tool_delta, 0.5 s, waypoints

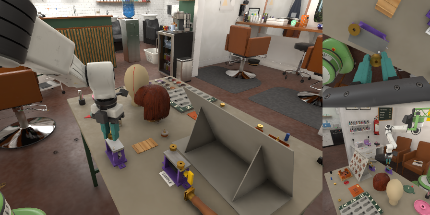R -175 417 544, 0 100 0, 95 0 -32, 25. Base. Camera 550, 0 49 87, 100 -1 0

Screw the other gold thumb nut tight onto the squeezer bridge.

R493507504500500489476 B500500500
